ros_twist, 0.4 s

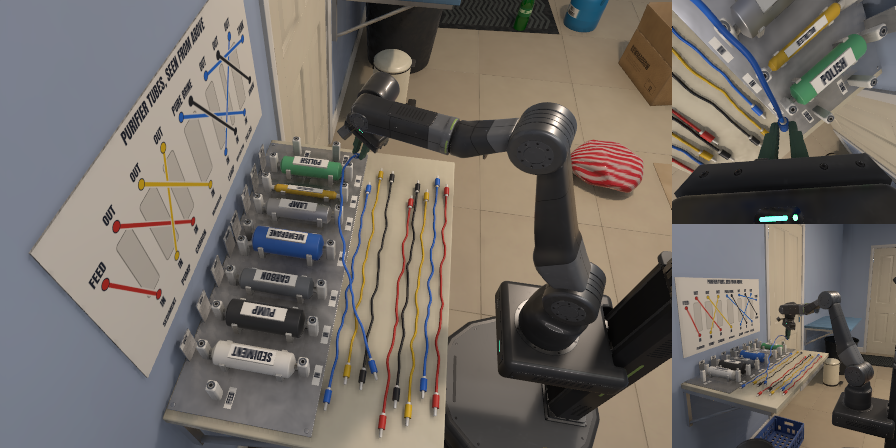R 609 -284 135, 18 -15 -97, 80 -55 24, 13. Base. Camera 512 620 999, 11 -60 -79, -99 -17 0

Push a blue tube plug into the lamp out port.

twist: {linear: {x: 0.178, y: 0.092, z: 0.017}, angular: {x: 0.51, y: -0.37, z: -0.35}}
gripper: {position: 0.000}
cmd_vel: {linear: {x: 0.000, y: 0.000}, angular: {z: 0.000}}
